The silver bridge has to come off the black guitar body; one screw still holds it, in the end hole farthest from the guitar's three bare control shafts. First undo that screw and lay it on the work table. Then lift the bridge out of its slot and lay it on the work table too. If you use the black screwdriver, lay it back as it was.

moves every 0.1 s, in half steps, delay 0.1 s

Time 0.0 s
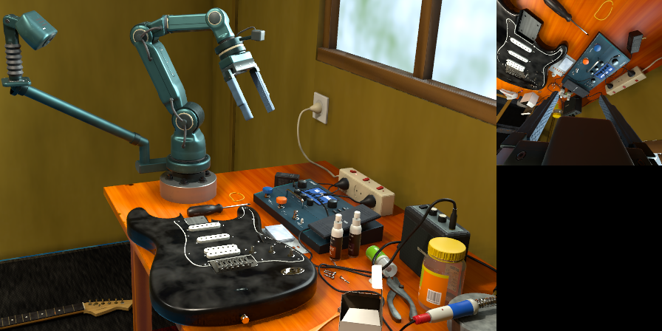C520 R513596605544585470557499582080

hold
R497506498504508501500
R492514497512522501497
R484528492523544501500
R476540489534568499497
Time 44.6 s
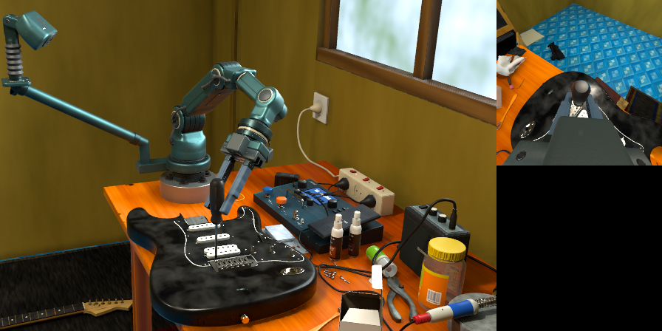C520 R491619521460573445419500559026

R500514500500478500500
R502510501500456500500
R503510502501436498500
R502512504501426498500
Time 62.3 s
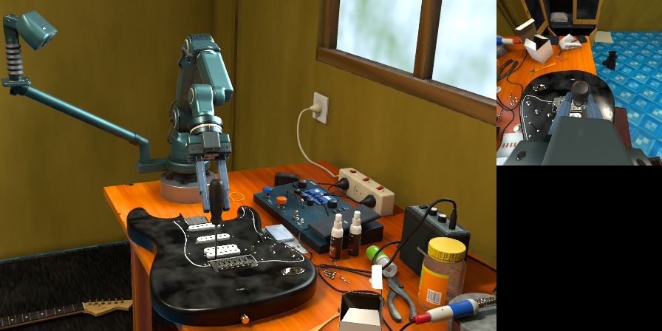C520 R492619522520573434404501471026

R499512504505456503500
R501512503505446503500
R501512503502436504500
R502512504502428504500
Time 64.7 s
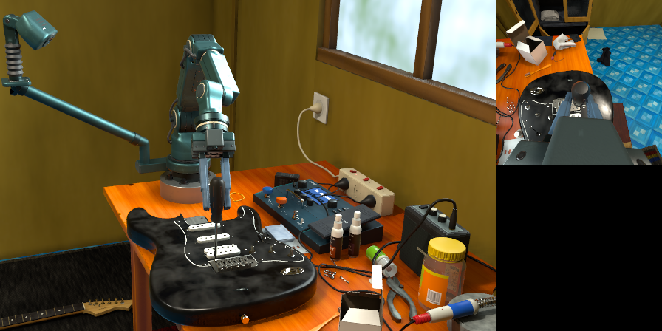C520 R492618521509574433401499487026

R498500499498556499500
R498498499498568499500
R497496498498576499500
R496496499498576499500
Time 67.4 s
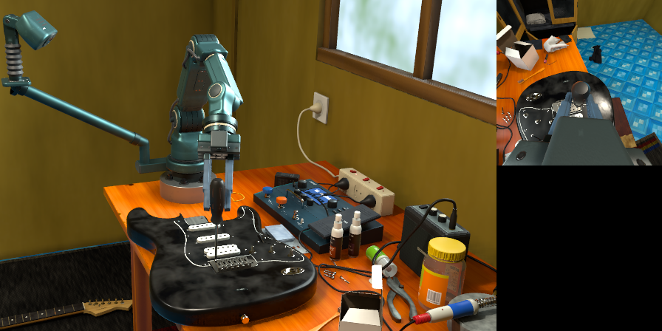C520 R492619521505573432400500492026

R498516506504466501500
R499516504506466502500
R499516504505464503500
R499516504507460504500
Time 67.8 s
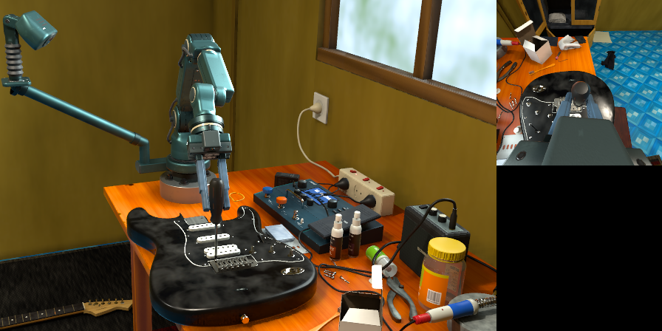C520 R492619521519573434404500473026

R499516504505454503500
R499516504505446503500
R501516506505436503500
R501514506504426505500
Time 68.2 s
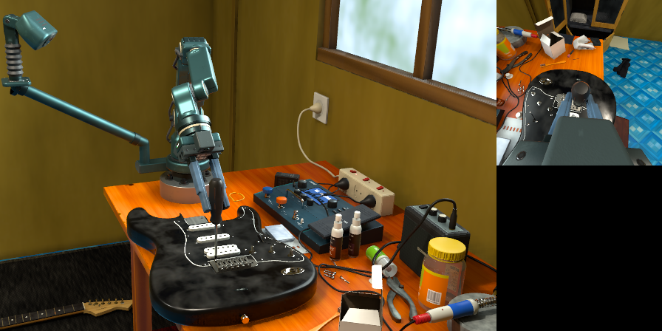C520 R492619521535573441414500449026

R501514506502424504500
R501514506502428504500
R501512503502452504500
R504506501502484504500
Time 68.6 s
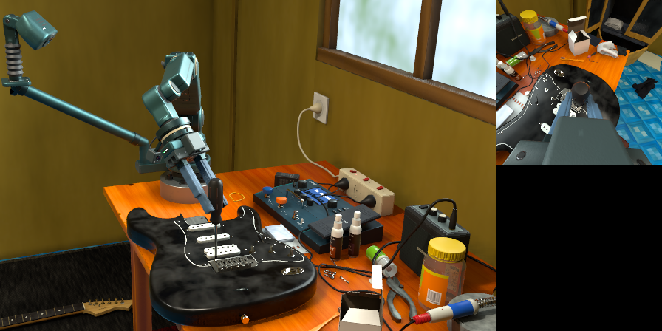C520 R492619522553573457437500422026

R504500498501522503500
R502496497501554503500
R499494497502570501500
R498494499500576500500
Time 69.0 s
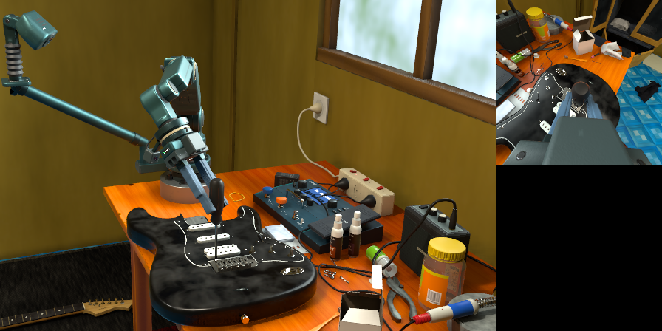C520 R493619521551574456435500424026

R496496499500570500500
R498496499500560500500
R498496499498550499500
R501496498498544499500
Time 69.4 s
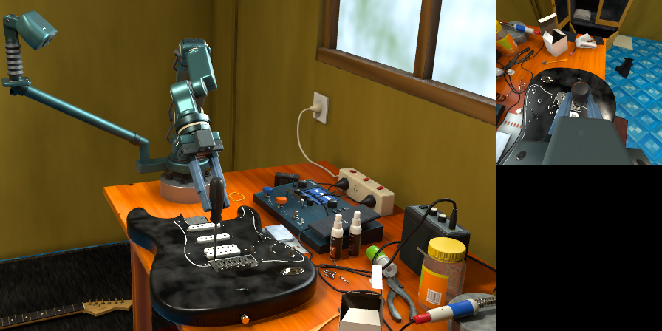C520 R492618521527575440409499459026

R500498500498540499500
R500498500498536499500
R498500499501536498500
R498500499501538498500
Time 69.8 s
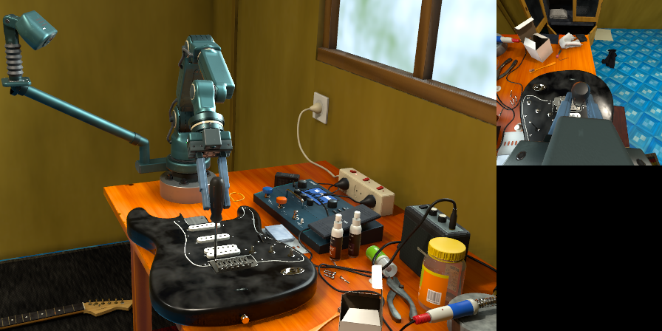C520 R492618521514575435402499478026

R498500499500546500500
R498500499498554499500
R498498499497566501500
R497496498498576499500
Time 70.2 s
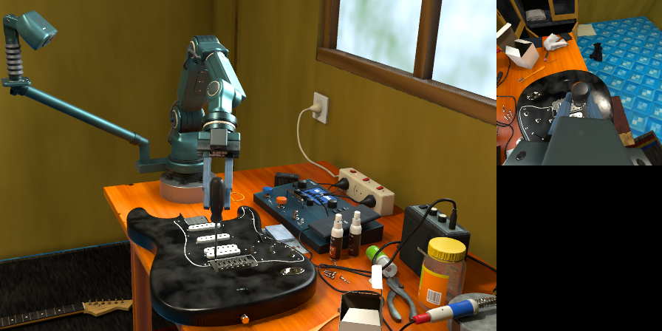C520 R492618521496575434400499506026

R496498499498580499500
R496498499498576499500
R497500501497564501500
R499502502499542502500
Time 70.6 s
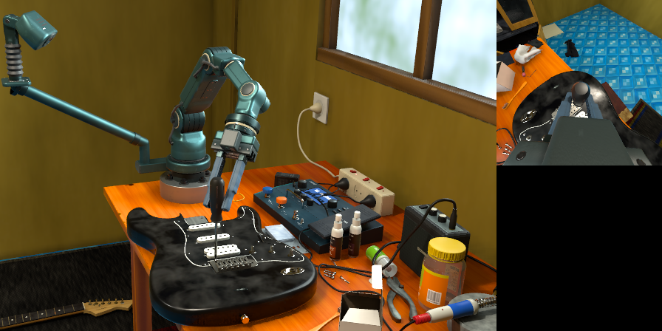C520 R491618521471575440410500543026

R499502502500520500500
hold
hold
hold
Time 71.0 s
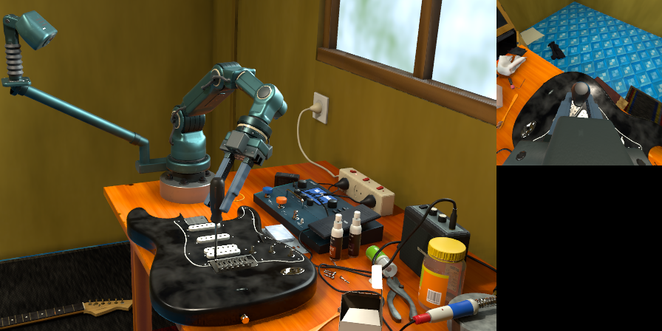C520 R491618521460574446419500559026

R502500501
R502500501501500498500
hold
R500502500
R500510500
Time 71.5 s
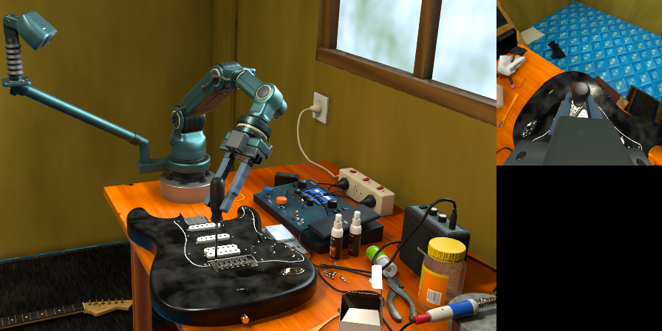C520 R491618521461575446419500559026

R500516500
R499516502
hold
hold
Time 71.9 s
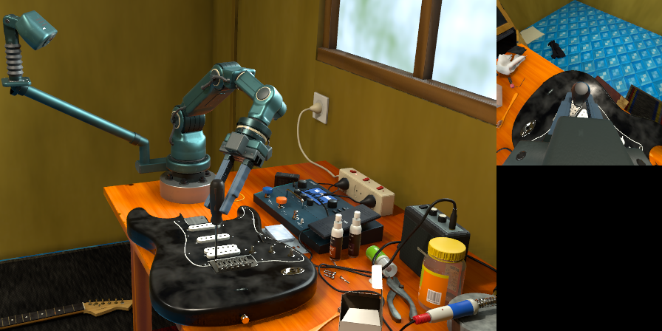C520 R491619521461575446419500559026

hold
hold
R501510498503480499500
R503510499503458499500
R503510502503436499500
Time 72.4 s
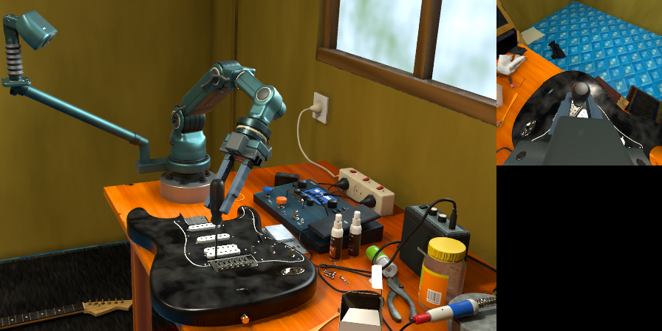C520 R491619521463575444416500555026

R505512503501424498500
R504512505503422499500
R504512505503426499500
R502512504503436499500
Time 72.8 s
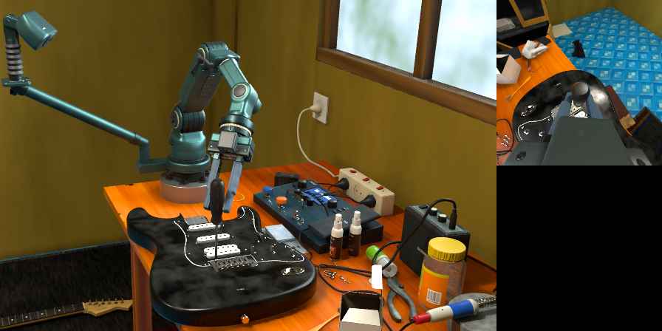C520 R492619521488574434402500518026

R501512506503446499500
R499512504504454501500
R501512503503460502500
R501512503503462502500
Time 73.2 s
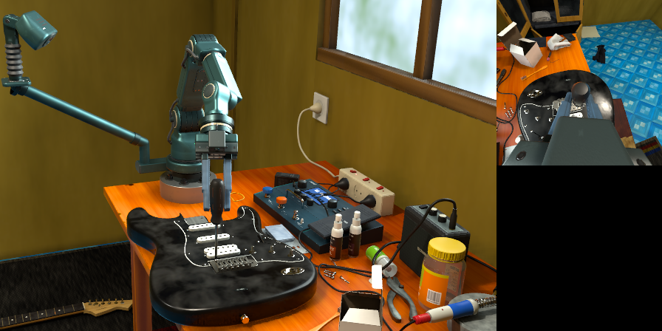C520 R492619521507574433400500490026

R501512503503462502500
R499512504503460502500
R499512504503458502500
R501512503503450502500
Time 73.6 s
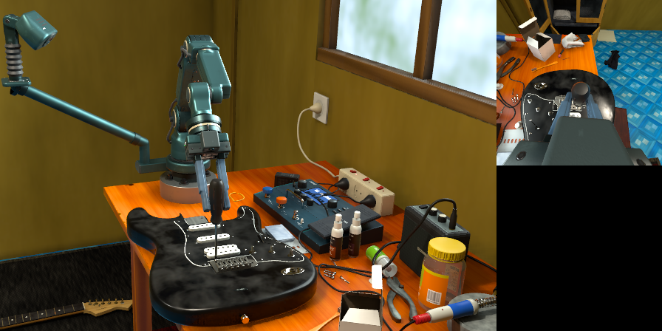C520 R492619521521574436405501470026

R502512504503444502500
R502512504502432504500
R502512504502424504500
R502512504501424503500
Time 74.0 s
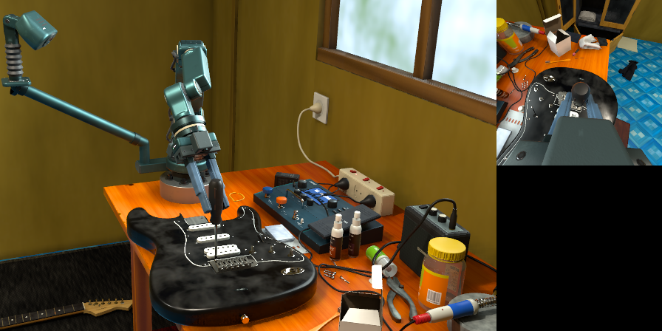C520 R492619522541574447420501440026

R502512504501430503500
R502508504501458503500
R504502501501490503500
R504498498501530503500
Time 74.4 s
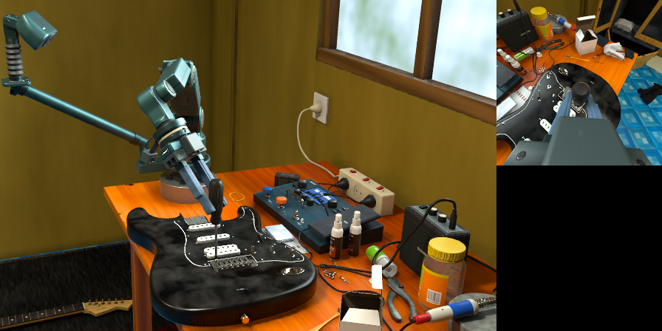C520 R493619522555574463444500417026

R502492497501556503500
R499492497502570501500
R497492498500574500500
R496496499500568500500
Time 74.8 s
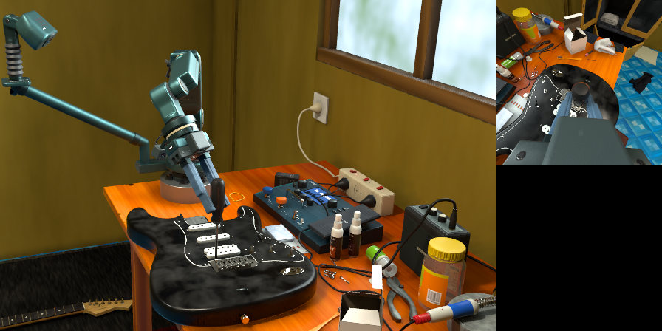C520 R493618521541576449422500437026

R498496499498558499500
R498496499498550499500
R499498497498544499500
R500498500500540500500
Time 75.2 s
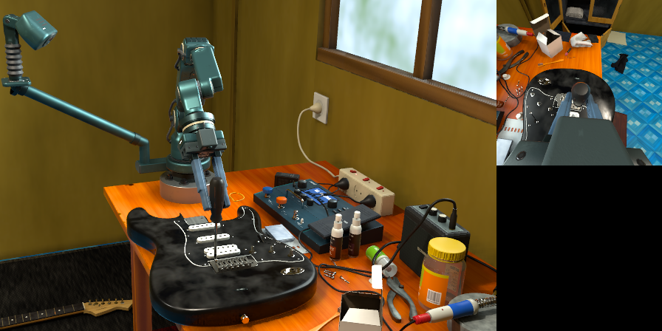C520 R492618521522576438406499466026

R500498500498538499500
R500498500498538499500
R498500499498540499500
R498500499500548500500
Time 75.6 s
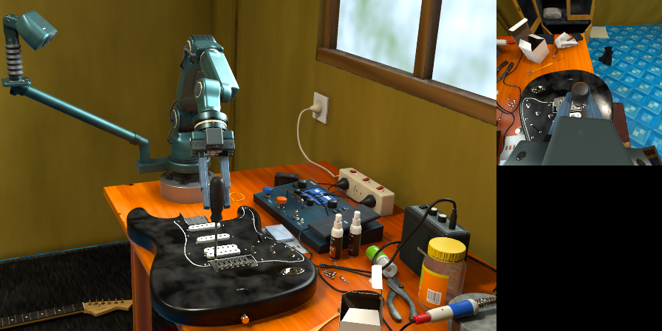C520 R492618521510575435401499484026

R498500499500558500500
R497498498498570499500
R497496498498578499500
R496498499498578499500
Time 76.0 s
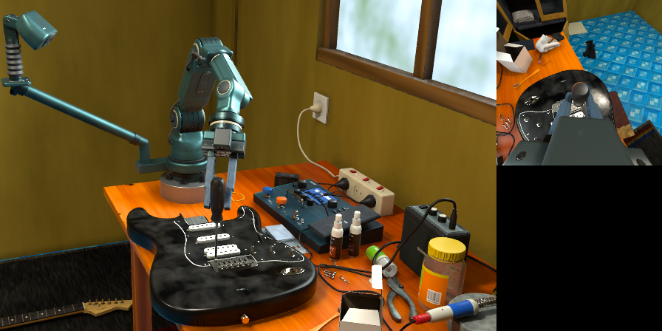C520 R492618521486575436402499520026

R496500499498574499500
R497502501498558499500
R499502502
hold
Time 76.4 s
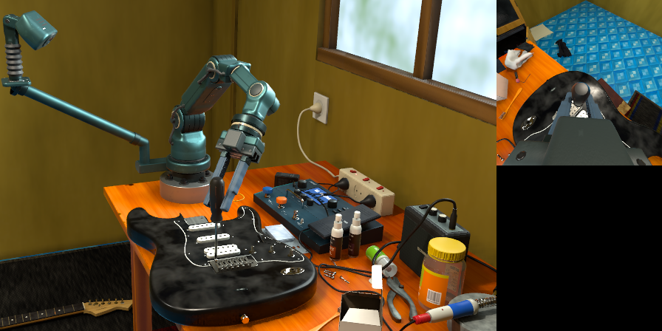C520 R491618521463575445417500556026

R499498502500504500500
R500498500
hold
hold
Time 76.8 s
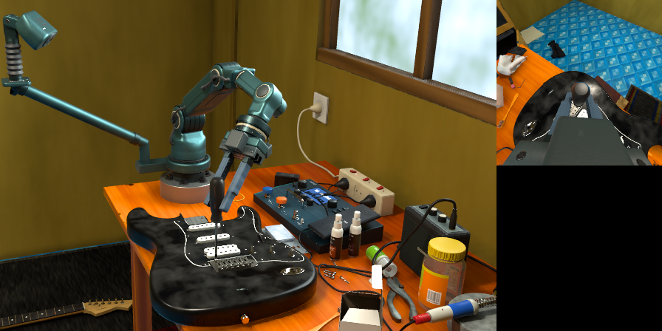C520 R491618521461575447419500559026

hold
R500502500
R500504500
R500510500
R500516500500496500500
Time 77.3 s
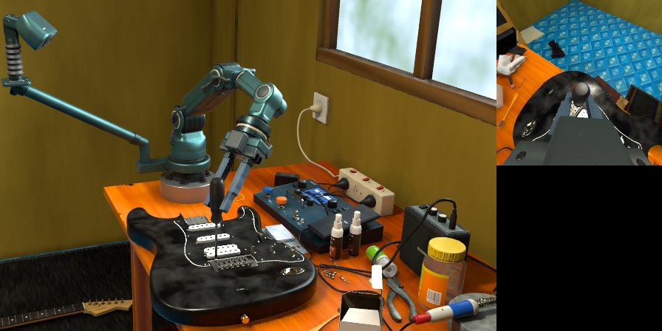C520 R491618521461575447419500559026

R502514501500480500500
R502510501500458500500
R503512502501438498500
R503512502503426499500
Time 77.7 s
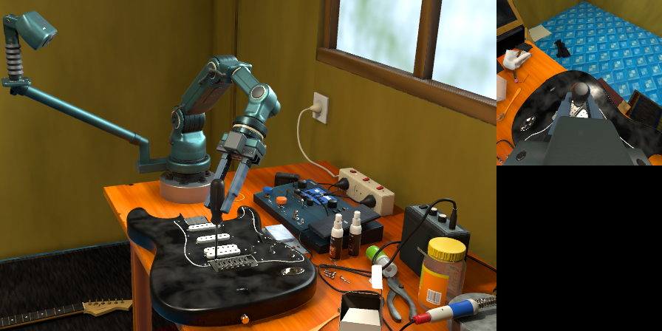C520 R492619521471575440410500544026

R505512503503424499500
R504512505503426499500
R502512504503436499500
R502512504504444501500
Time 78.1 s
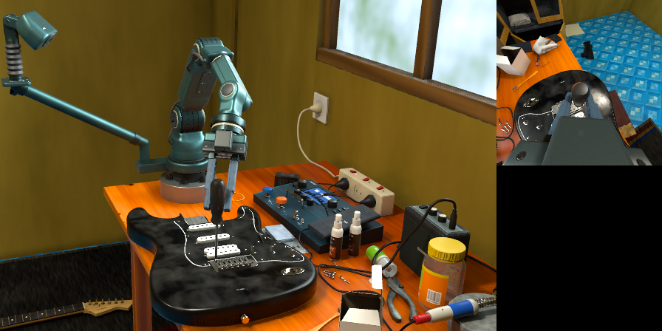C520 R492619521497574433400500504026

R501512503504454501500
R501512503504458501500
R499512504503462502500
R499512504503462502500
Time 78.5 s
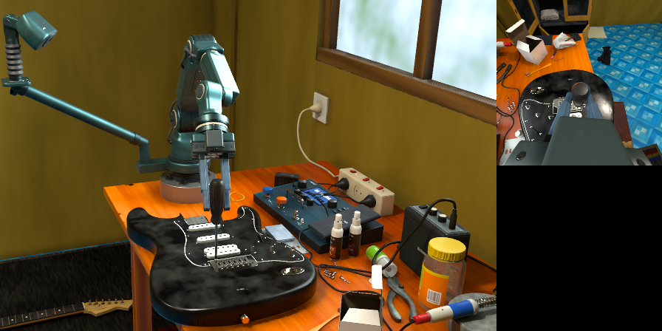C520 R492619521512575435402500482026

R499512504503460502500
R501512503503456502500
R502512504503450502500
R502512504502442504500
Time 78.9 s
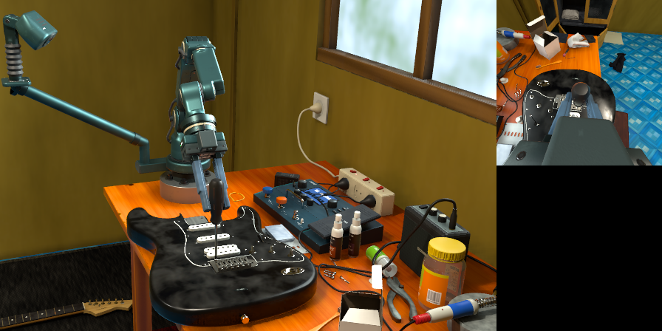C520 R492619521529574440409501458026

R502512504502432504500
R502512504502426504500
R502512504502426504500
R501512506501432503500
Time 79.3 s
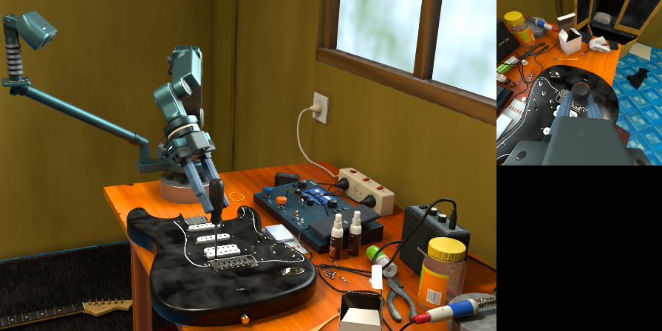C520 R493619522548575455431500427026

R501508503501458503500
R502502501501492503500
R504498498501528503500
R502492497501556503500
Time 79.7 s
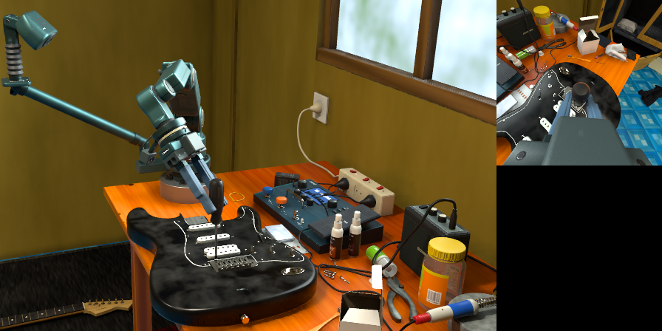C520 R493619522553575461440500420026

R499492497502570501500
R497492498500574500500
R496496499500568500500
R498496499500558500500
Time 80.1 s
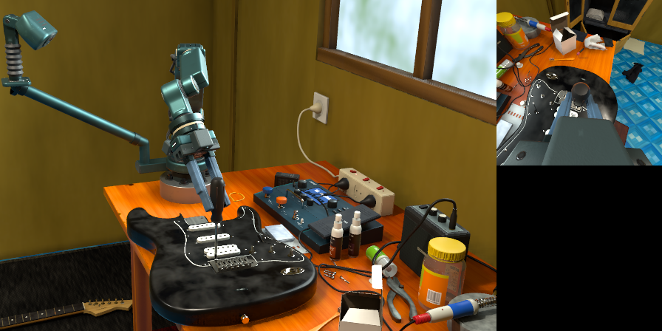C520 R493618521533576444414499449026

R498498499498550499500
R499498497498544499500
R498498499498542499500
R500498500499540497500
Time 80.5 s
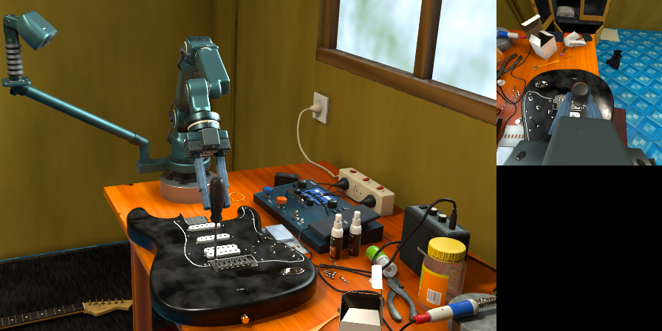C520 R492618521517576437403499474026

R500498500499540497500
R498500499500542500500
R498500499500548500500
R498500499500558500500
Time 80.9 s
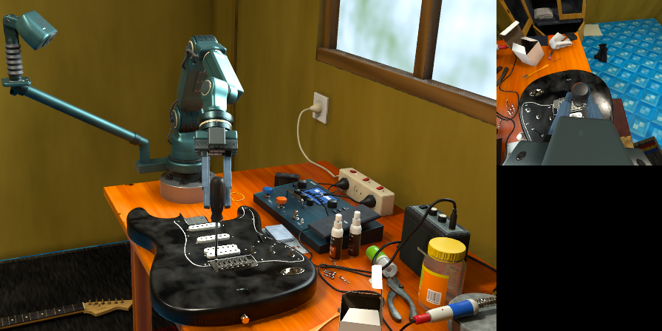C520 R492618521501576435400499497026

R497498498498568499500
R497498498497576501500
R496498499497578501500
R496498499497574501500
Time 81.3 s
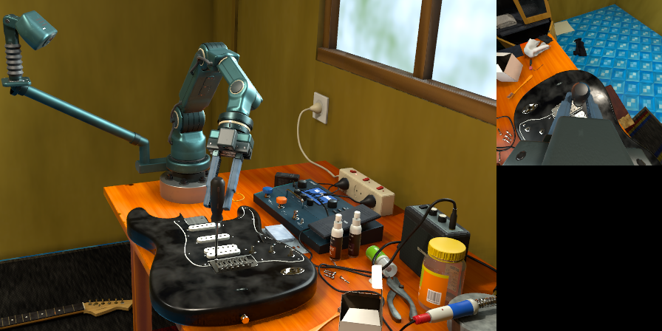C520 R492618521476576439407499536026

R496500502498556499500
R499502502498534499500
hold
R500500500
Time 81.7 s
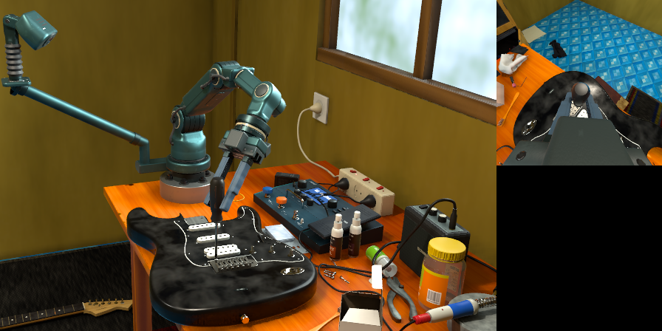C520 R491618521461575447419500559026

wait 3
R502502501
R501510503502500501500
R502516501502496501500
R500514500502480501500
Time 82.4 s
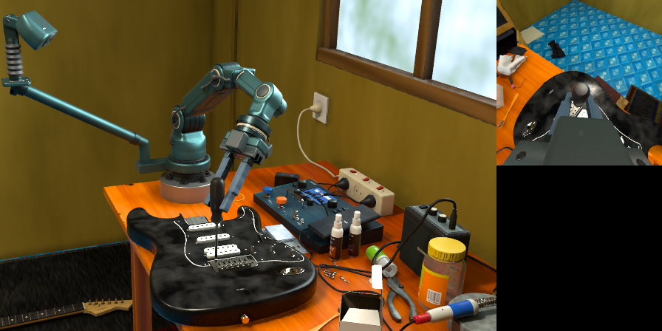C520 R491618521461575447419500559026

R502510501501458498500
R503510502501438498500
R502510504501428498500
R504512505503424499500
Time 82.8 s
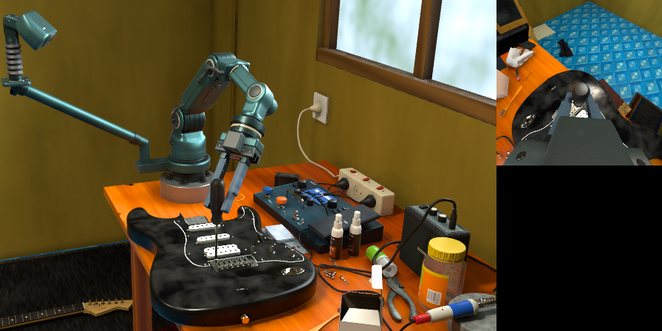C520 R492619521474575439408500539026

R502512504503426499500
R502512504504436501500
R502512504504446501500
R501512503504454501500
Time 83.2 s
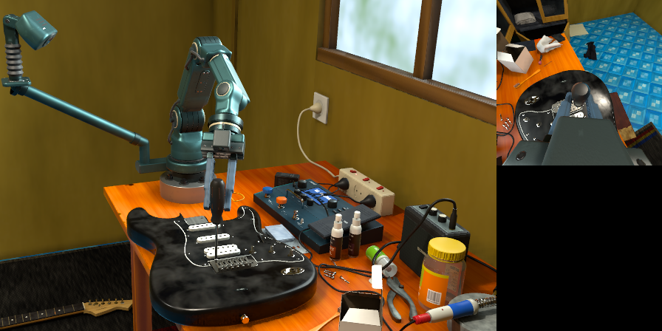C520 R492619521500575433400500500026

R499512504504458501500
R499512504503460499500
R499512504503462502500
R501512503503460502500
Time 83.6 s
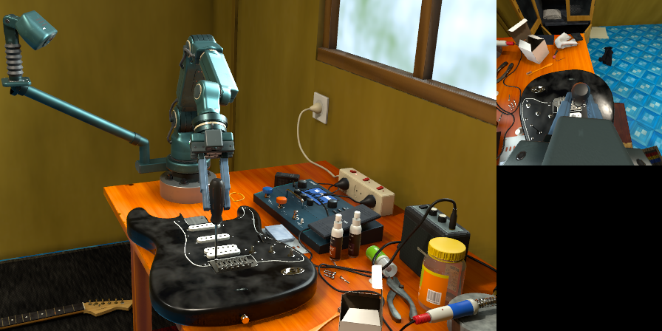C520 R492619521516574435403501477026

R501512503503456502500
R501512503503450502500
R502512504502442504500
R502512504502432504500
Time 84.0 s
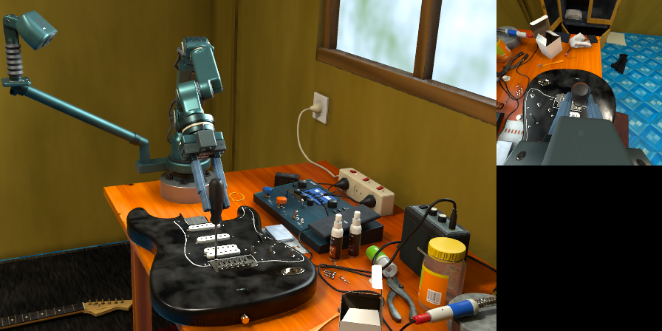C520 R492619521529575440409501458026

R502512504502424504500
R502512504501424503500
R502510504501432503500
R502508504501460503500
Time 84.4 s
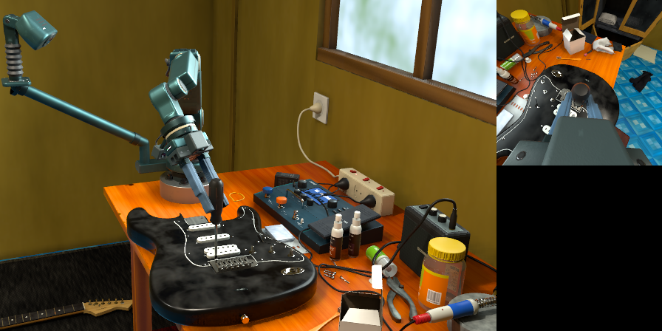C520 R493619522551575457435500424026

R503502499501492503500
R504496498501530503500
R502492497502556501500
R499490497500570500500
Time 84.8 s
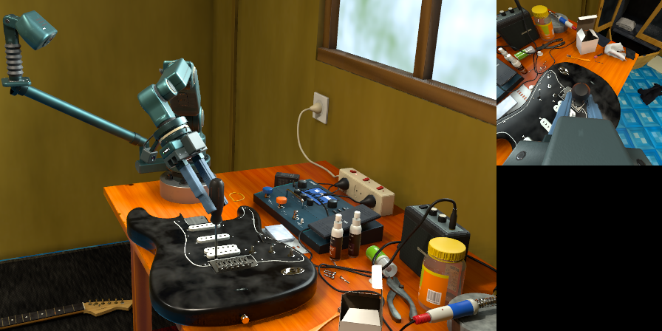C520 R493619522553576461440500420026

R497492498500574500500
R496496499500566500500
R498498499500558500500
R498498499498550499500
